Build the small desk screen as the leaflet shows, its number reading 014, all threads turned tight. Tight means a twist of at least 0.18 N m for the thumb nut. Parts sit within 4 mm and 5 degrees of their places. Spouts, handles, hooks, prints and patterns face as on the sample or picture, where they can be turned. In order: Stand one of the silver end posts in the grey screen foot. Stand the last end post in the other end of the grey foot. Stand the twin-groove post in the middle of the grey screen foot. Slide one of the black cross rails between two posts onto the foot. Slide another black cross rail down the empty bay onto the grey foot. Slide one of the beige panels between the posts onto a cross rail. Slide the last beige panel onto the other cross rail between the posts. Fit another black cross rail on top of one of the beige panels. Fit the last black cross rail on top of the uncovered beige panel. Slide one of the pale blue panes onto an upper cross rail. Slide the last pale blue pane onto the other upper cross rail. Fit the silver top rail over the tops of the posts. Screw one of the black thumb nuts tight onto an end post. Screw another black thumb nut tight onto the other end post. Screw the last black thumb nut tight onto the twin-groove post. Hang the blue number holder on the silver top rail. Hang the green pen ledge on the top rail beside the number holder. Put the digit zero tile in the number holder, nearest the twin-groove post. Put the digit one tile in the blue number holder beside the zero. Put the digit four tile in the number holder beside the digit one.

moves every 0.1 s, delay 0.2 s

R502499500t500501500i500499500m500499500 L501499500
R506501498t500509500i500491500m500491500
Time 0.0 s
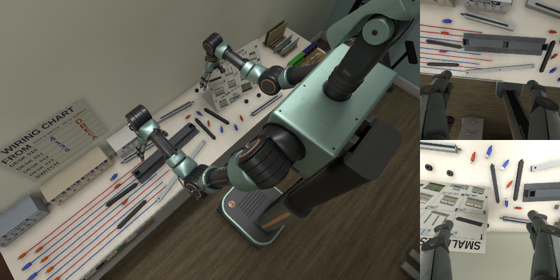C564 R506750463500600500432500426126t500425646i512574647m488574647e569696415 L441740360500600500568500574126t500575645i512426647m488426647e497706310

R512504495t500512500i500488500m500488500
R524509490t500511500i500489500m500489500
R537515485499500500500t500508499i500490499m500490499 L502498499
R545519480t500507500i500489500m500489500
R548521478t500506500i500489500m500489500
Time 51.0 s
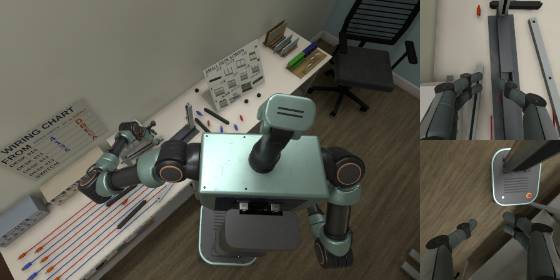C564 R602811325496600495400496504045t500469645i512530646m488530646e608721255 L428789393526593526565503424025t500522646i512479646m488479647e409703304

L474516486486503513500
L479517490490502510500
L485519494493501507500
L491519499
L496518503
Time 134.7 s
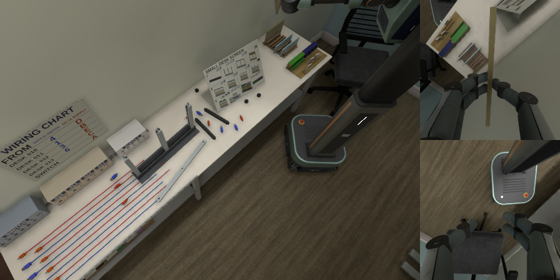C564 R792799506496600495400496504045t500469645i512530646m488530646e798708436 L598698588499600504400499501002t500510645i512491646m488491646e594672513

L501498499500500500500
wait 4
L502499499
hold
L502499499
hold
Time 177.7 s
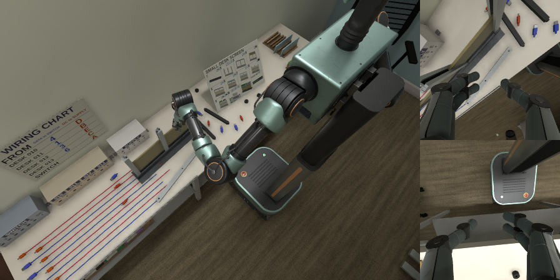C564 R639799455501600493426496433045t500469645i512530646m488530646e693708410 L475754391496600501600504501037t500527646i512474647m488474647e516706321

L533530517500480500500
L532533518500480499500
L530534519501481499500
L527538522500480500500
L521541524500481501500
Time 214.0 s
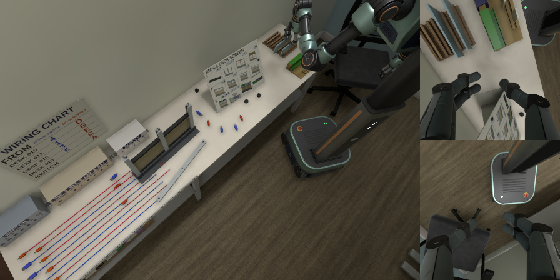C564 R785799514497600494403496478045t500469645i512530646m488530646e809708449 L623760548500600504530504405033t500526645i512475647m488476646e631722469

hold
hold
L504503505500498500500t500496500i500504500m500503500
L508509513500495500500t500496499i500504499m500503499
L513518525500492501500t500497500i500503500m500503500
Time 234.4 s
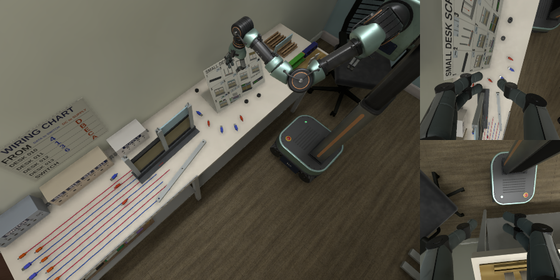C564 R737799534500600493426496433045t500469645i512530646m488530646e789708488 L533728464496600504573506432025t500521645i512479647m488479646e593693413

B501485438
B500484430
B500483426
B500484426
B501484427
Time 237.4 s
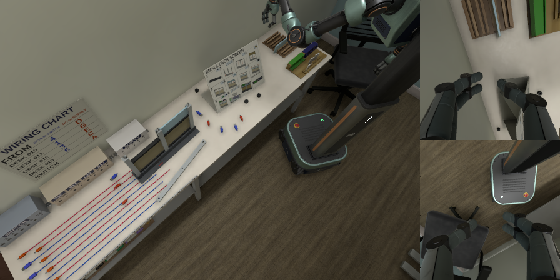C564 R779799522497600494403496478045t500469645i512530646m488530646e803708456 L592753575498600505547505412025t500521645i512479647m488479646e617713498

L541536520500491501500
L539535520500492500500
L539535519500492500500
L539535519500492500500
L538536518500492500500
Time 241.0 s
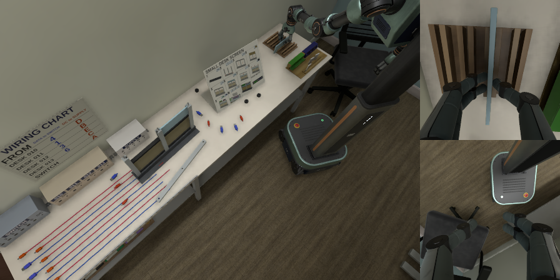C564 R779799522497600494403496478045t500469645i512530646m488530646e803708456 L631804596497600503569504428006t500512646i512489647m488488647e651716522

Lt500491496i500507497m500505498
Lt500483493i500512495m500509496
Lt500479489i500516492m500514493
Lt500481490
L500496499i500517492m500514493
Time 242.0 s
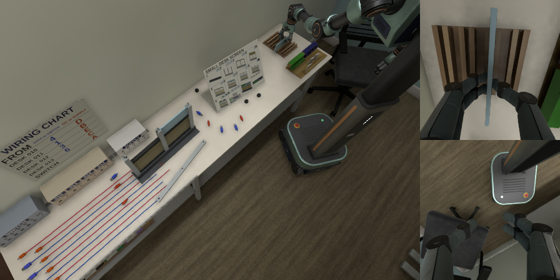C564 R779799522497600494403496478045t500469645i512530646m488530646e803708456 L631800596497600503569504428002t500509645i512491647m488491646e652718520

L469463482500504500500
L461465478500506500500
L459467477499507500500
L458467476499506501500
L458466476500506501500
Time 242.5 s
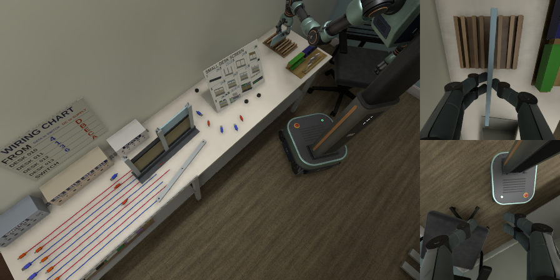C564 R779799522497600494403496478045t500469645i512530646m488530646e803708456 L619782589496600504565505424002t500509645i512491647m488490646e644721510

L459468475500506500500
L459467476499506500500
L458467476499506501500
L459467476499506501500
L459467476500506501500
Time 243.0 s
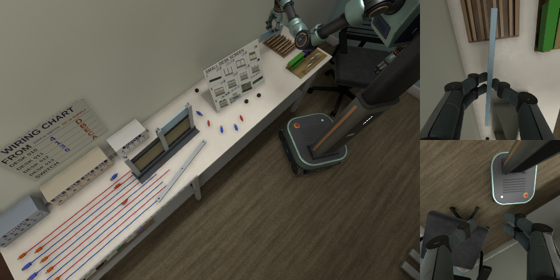C564 R779799522497600494403496478045t500469645i512530646m488530646e803708456 L597765576495600503555505417002t500509645i512491647m488490646e624718499

L460467477500507500500
L458466476499507500500
L459467476499506501500
L460467477500506501500
L460467476500506501500
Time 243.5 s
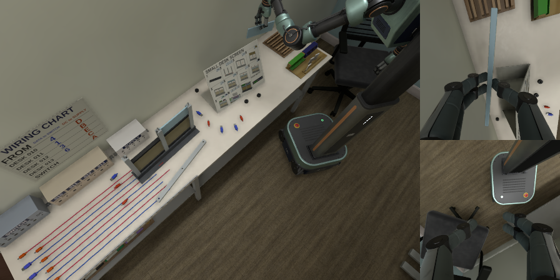C564 R779799522497600494403496478045t500469645i512530646m488530646e803708456 L577749565495600503546505411002t500509645i512491647m488490646e604704488

L460467476499506501500
L459466476499506501500
L460467477500506501500
L468473481500505501500
L475478485500504501500
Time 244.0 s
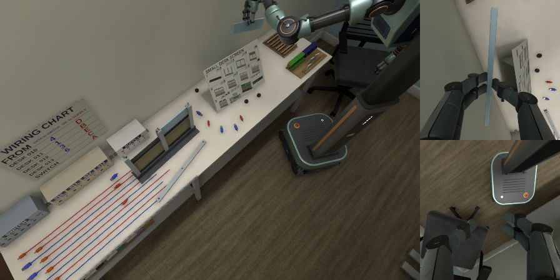C564 R779799522497600494403496478045t500469645i512530646m488530646e803708456 L553731551494600503535505406002t500509645i512491647m488490646e591686479

L487487491
L496493496
L501498499499500500500
hold
hold
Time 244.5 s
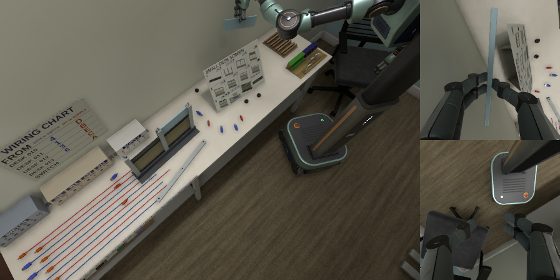C564 R779799522497600494403496478045t500469645i512530646m488530646e803708456 L542722544493600503529505405002t500509645i512491647m488490646e587677476

hold
hold
hold
L503498499
L504498499
hold
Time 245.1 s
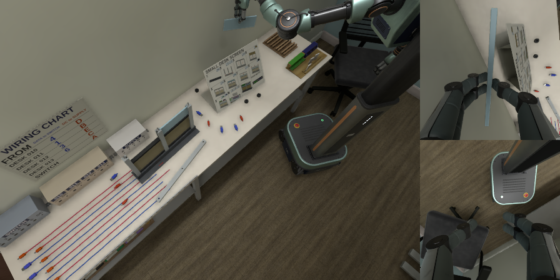C564 R779799522497600494403496478045t500469645i512530646m488530646e803708456 L542723544493600502529504404002t500509645i512491647m488490646e587678477

hold
hold
B500501503
B499504512
B498509526
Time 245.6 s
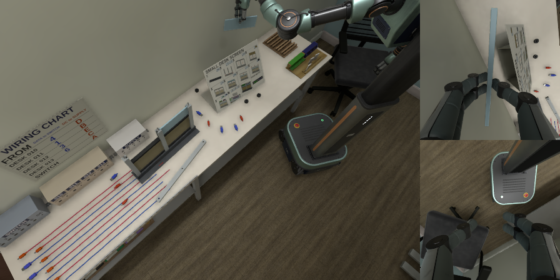C564 R779799522497600494403496478045t500469645i512530646m488530646e803708456 L542723544493600502529504404002t500509645i512491647m488490646e587677476

L500498499 B497514541
Lt500483491i500517492m500515493 B496518554
B495522563
B495524571
B494525575
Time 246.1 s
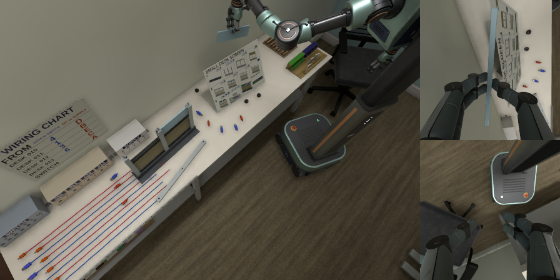C564 R767799526498600494406496465045t500469645i512530646m488530646e800708462 L529722517493600501542504409002t500509645i512491647m488491646e583678459

B494525575
B494524572
B495522568
L503498500 B495519560
B497516548
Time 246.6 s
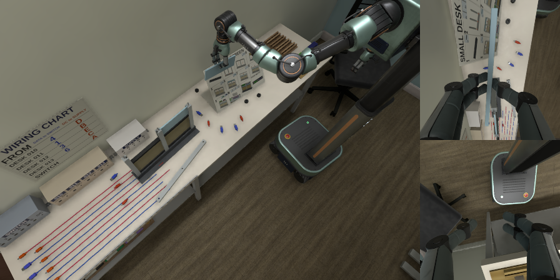C564 R740799528500600493419496442045t500469645i512530646m488530646e789708476 L513722456493600500564504423002t500510645i512491647m488491646e581677415

B498511533
B499507520
B499504507
B501508500
B502517499
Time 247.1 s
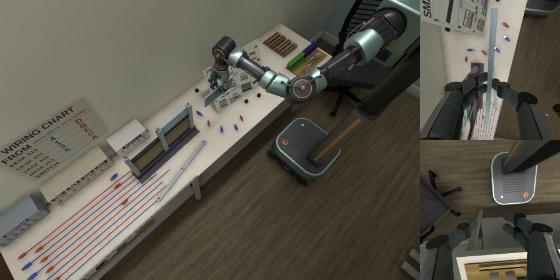C564 R727799526501600494428496431045t500469645i512530646m488530646e782708483 L512723425493600499574504433002t500510645i512491647m488491646e585677390

B503528500
B503537500
B504547500
B505553500
B506559501
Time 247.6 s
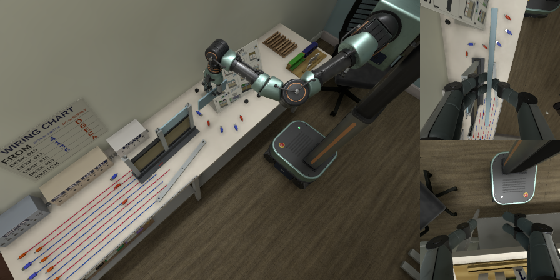C564 R718799519500600493427496431045t500469645i512530646m488530646e773708476 L503722418493600498574504433002t500510645i512491647m488491646e577677383

B507564501
B507568500
B507569500
B506571500
B506569501
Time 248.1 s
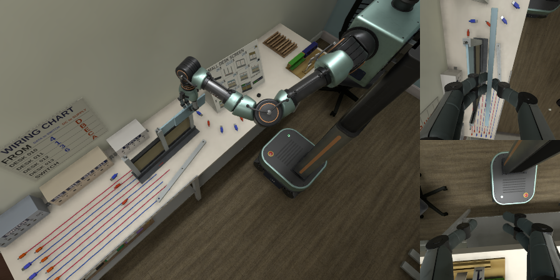C564 R692799498501600493428496431045t500469645i512530646m488530646e749708456 L477722397493600499574504433002t500510645i512491647m488491646e553677363

B506568501
B506564500
B506560500
B505553500
B505546500
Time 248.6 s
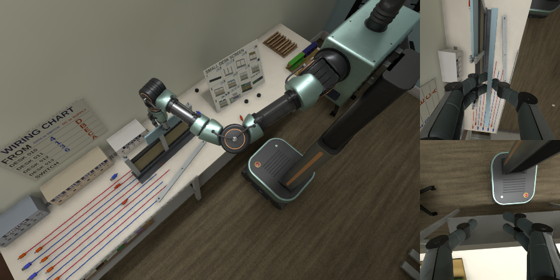C564 R664799475501600494428496431045t500469645i512530646m488530646e721708433 L448723373493600499574504433002t500510645i512491647m488491646e525677340

B504538500
B503528500
B501518500
B501508500
hold
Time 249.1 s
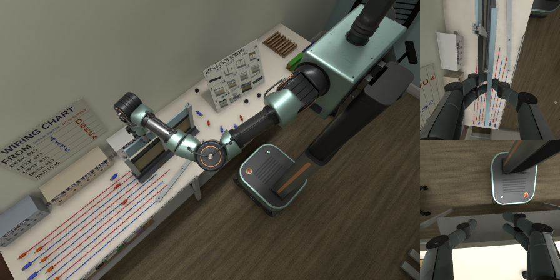C564 R647799462501600494428496431045t500469645i512530646m488530646e703708419 L432723360493600499574504433002t500510645i512491647m488491646e507677325

hold
hold
hold
hold
L497506500
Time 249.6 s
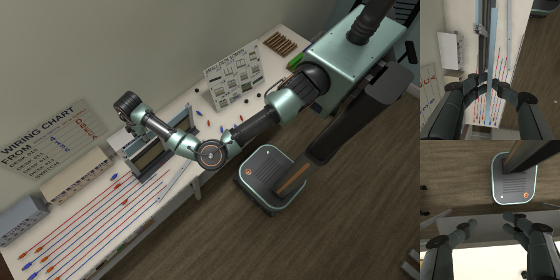C564 R647799462501600493428496431045t500469645i512530646m488530646e702708418 L432722360493600498574504433002t500510645i512491647m488491646e505677324

L495512503500501500500
L492518507
L490520508501501500500
L491517508
L493510505500501501500
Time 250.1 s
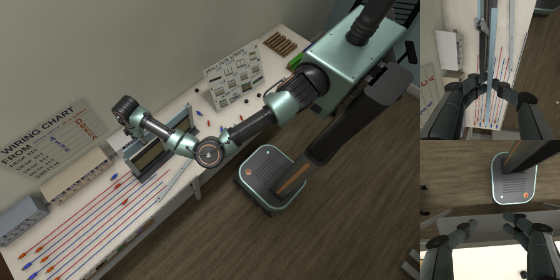C564 R647799461501600494428496431045t500469645i512530646m488530646e701708418 L429729361493600499573504432002t500510645i512491647m488491646e505682329

L496504503
R502500500 L500501502
hold
hold
hold
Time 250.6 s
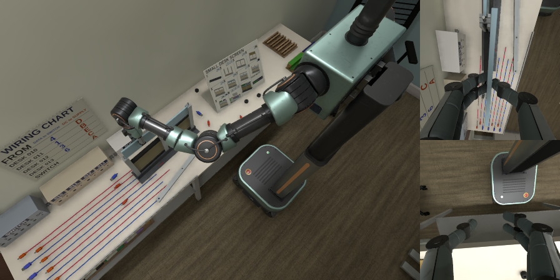C564 R647799462501600493428496431045t500469645i512530646m488530646e701708418 L425734363493600500573505432002t500510645i512491647m488491646e503686336

hold
Lt500483492m500516492
hold
hold
L499499504
L496500507500499500500
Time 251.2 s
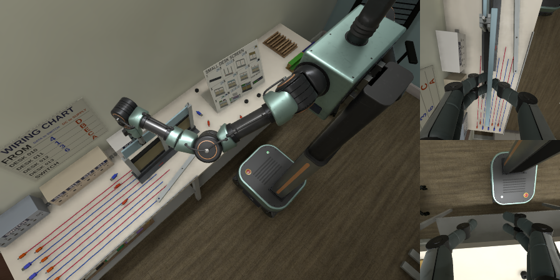C564 R647799462501600493428496431045t500469645i512530646m488530646e701708418 L425734363493600500573505432002t500510645i512491647m488491646e504686336

L495501510
L495502510501499499500
L497503507
L499504503
L500505500
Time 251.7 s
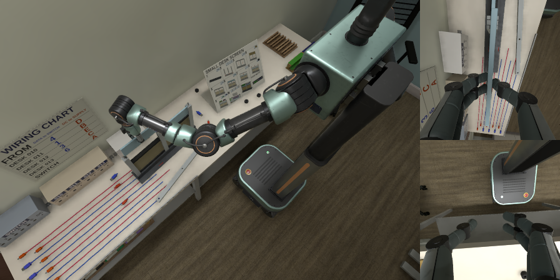C564 R647799462501600493428496431045t500469645i512530646m488530646e701708418 L423735367494600501574505433002t500510645i512491647m488491646e502687342

L501504499
L501505499
L502506500
L503504502
L504502502
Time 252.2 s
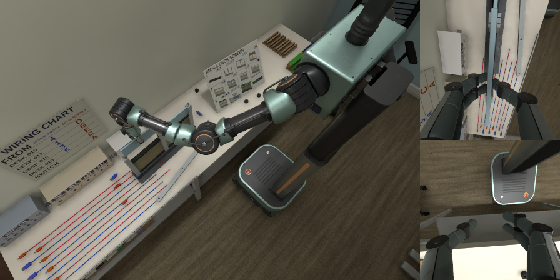C564 R647799462501600493428496431045t500469645i512530646m488530646e701708418 L422739367494600501574505433002t500510645i512491647m488491646e501688345

L503503501
L502505500
L502505500
L501504500
L501502500
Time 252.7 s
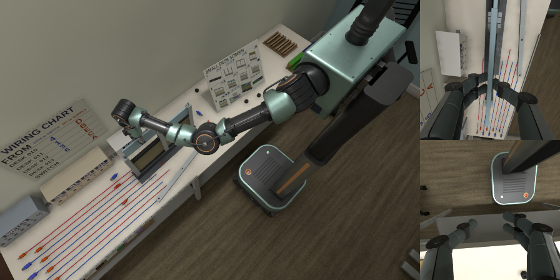C564 R647799462501600493428496431045t500469645i512530646m488530646e701708418 L423741368494600501574505433002t500510645i512491647m488491646e502689345

hold
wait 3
L501500499
L501503499501500499500
L501509499502500499500
L500514498503500498500
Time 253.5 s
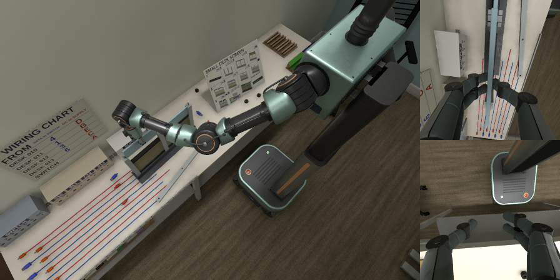C564 R647799462501600493428496431045t500469645i512530646m488530646e701708418 L422743367494600500574505433002t500510645i512491647m488491646e502690345

L501520498
L501522499502500499500
L501519500
L501512500
L502507500
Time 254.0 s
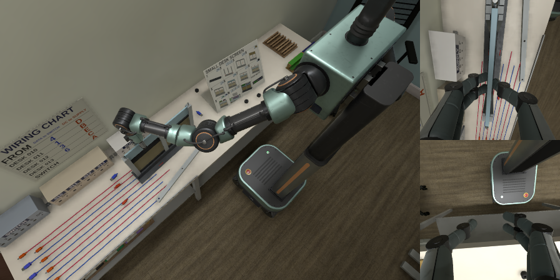C564 R647799462501600493428496431045t500469645i512530646m488530646e701708418 L422751367497600504574505433002t500510645i512491647m488491646e502690348

L502503500
hold
hold
Lt500487494i500513494m500512494
Lt500496498i500504498m500504498
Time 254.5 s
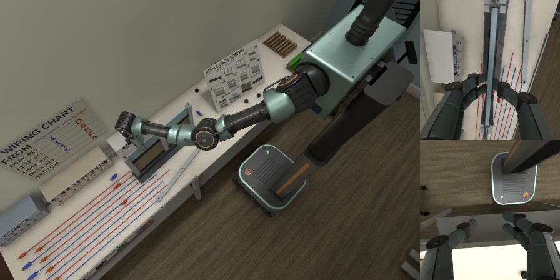C564 R647799462501600493428496431045t500469645i512530646m488530646e701708418 L422757367497600505574505433002t500510645i512491647m488491646e502691350

L502497500t500501500i500499500m500499500
Lt500502500i500498500m500498500
Lt500503500i500497500m500497500
L501497500t500504500i500496500m500496500
L501491500t500507500i500492500m500492500
L501484500m500494500
L502479499
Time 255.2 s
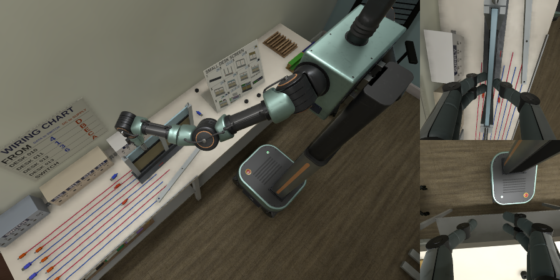C564 R647799462501600493428496431045t500469645i512530646m488530646e701708418 L422756367497600505574505433009t500514646i512488647m488487646e502691350

L502477499
L502482500
L501489501
L501495500
hold
